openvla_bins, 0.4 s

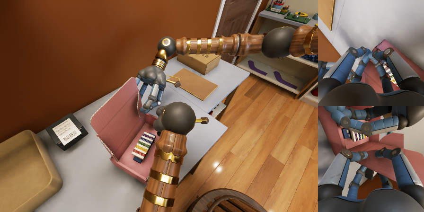R -77 5 608, -40 92 -7, -81 -38 -46, 33, tips 0 -27 179, 31 -2 178, 0 26 179, -29 0 179. L 44 72 630, -1 15 99, 72 69 -10, 0, tips 0 3 170, 14 -1 178, 3 -14 178, -14 -1 178. Base. Camera 623, -1 -64 -77

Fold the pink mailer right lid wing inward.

124 129 125 128 128 128 33 128 133 128 129 128 128 128 129 129 132 128 128 128 128 128 128 128 128 0 128 128 128 128 128 128 128 128 128 128 128 128 128 128 128
